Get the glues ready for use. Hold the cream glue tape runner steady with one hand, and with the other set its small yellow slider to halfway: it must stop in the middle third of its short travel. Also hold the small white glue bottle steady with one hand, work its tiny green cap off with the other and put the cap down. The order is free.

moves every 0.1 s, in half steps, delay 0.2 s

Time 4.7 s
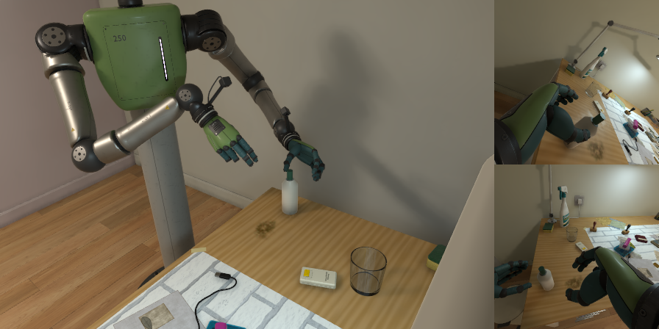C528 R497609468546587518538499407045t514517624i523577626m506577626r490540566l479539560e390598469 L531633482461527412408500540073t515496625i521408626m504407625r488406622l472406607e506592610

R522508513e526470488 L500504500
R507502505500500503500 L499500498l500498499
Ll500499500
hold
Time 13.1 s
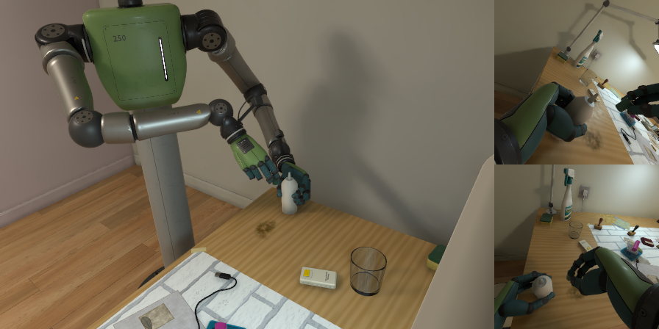C528 R505625456539591516538500407000t515543623i525565626m506550623r490543556l478542551e393579454 L522642469458526413410500544033t514482624i521436625m504433625r488429622l473430609e502604598

R452572457e449524494 L500500500t500500499i500498500m500498500r500498500l500498500
R452574457e453524498 Lt500501500i500498500m500497500r500497500l500497500
R456570459e459522501 Lt500504500i500493500m500493500r500494500l500493500
R465560469t499508497i499493498e469520504 Lt500510500i500485500m500488500r500490500l500489500
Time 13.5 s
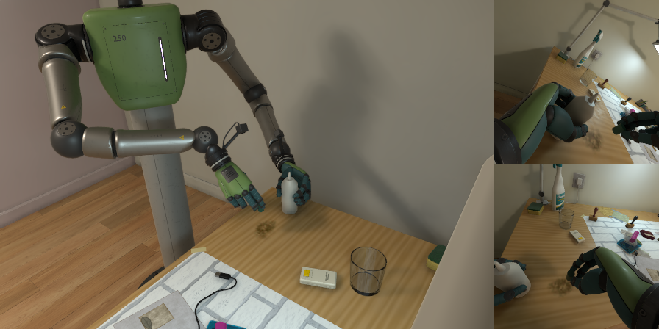C528 R494640447539591516538500407000t515543624i525565626m506550624r490543556l478542551e382584453 L522642469458526413410500544037t515484624i521433625m505430625r488427622l473428609e502604598

R479544479e481514506 Lt500513500i500481500m500484500r500486500l500485500
R491532489t501507497m500498499e492512507 Lt500515500i500481500m500483500r500484500l500487499
R496524495e500508506 Li500487500m500487500r500488500l501492498
R498518501 Lt500504500l500494498
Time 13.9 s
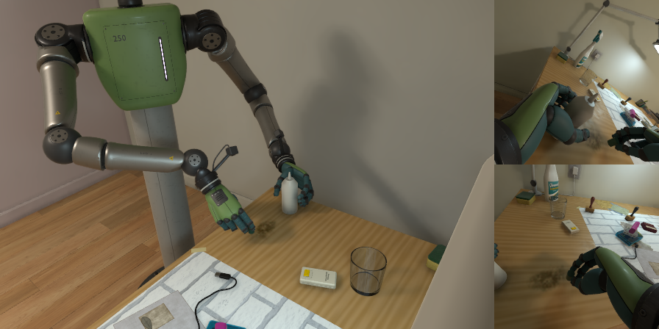C528 R489651442539591516538500407000t515543623i525565626m506550624r490543556l478542551e378588454 L523642469458526413410500544070t515497624i521413626m504413626r488411622l472410609e502604598

R501514502 L501498504
R501508502 L508490515i500499500
R500504500t500506498i499495499m500499500 L515484527t500499500
Rt500502500i499498500 L520476538
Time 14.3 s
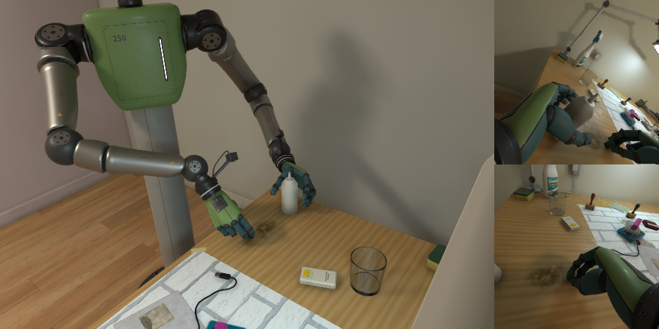C528 R489654442539591516538500407000t516543623i525565626m506550623r490543556l478542551e378589455 L523641470458526413410500544081t515501624i521406626m504406626r488405622l472406607e502602600

R500504500500500500500t500499500i500501500m500501500 L523468544
Rt499499500i500501500m500502500 L519456534500498500500
Rt499498500i500502500m500503500 L514446517500494500500
Rt499497500i500502500m500503500 L509434495500492500500
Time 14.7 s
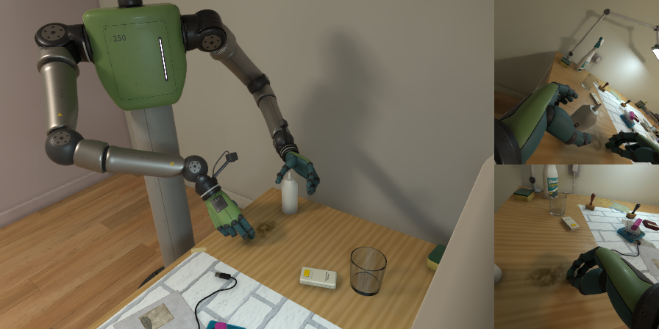C528 R489654442539591516538500407002t516542624i525567626m506551623r490543556l478542551e378589455 L528634478458526413410500543080t515501624i521406626m504406626r488405622l472405607e505595607

R500498500t499492500i500505499m500508500r500499501l500499501 L504422478500490500500
R499488498t500486500i499508499m500515501r500500503l500500503 L502418469498488501500
R496474498t500485501i499508500m500516502r500499504l500499504 L499422469499488498500
R493460498t500489501i499503500r500497505l501498506 L499434474499490498500e454544463
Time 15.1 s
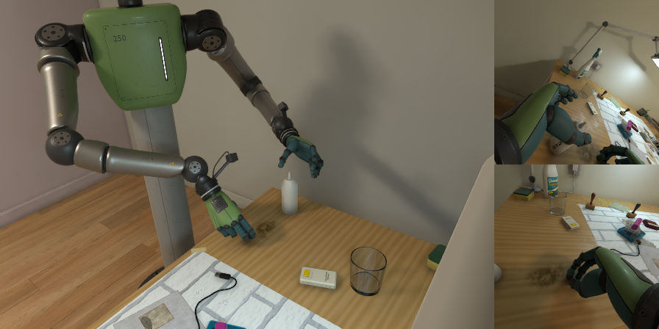C528 R489653442539591516538500407017t515534624i525572626m506560624r490543557l478542552e378589455 L529618475465526410407500536080t515501624i521406626m504406626r488405622l472405607e494602606

R492452497i499499500r500498506l501498504 L500452482500494500500e475528471
R495458497i499496500l501500502 L501476492500496500500e487516482
R499472498t500499500i500496500r500500502l501500502 L499492496e493506492
R497488500m500501500r500500502 Le499502498
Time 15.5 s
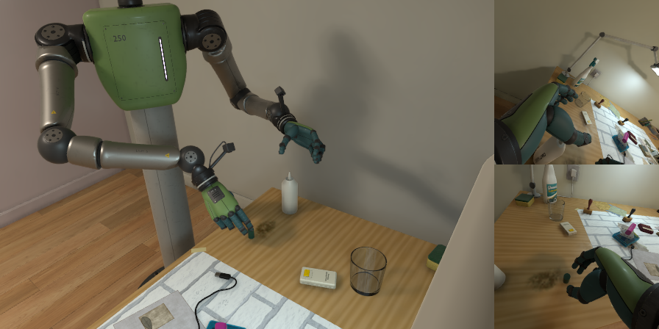C528 R487644441539591516538500407034t515523625i524574626m506570625r490540564l478540558e375585451 L529607471470526408405500531080t515501624i521406626m504406626r488405622l472405607e486609600

hold
Rl500499501 L500500500
hold
Lt501500500i500499500
Lt517490502i500492498m500496500
Lt546465495i502479493m500486499r499491499l499497499
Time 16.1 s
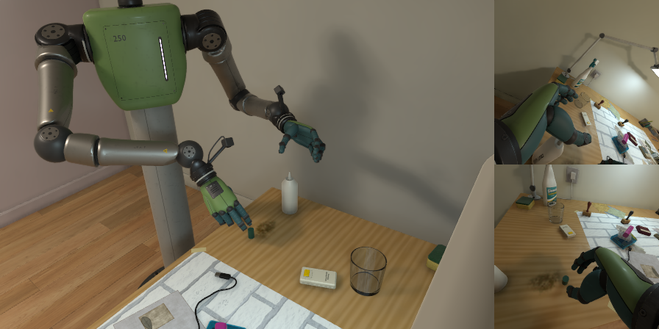C528 R487643441539591516538500407033t515523625i524571626m506571625r490540566l479539560e375584451 L529607470470526408405500531080t515501624i521406626m504406626r488405622l472405607e486609600

Lt556439477i504463481m500465494r498480496l496491496
Lt535423459i505463476m500456485r496462484l491479486
Lt497429456i503476482m500465483r496466482l490477481
Lt482456471m500481487
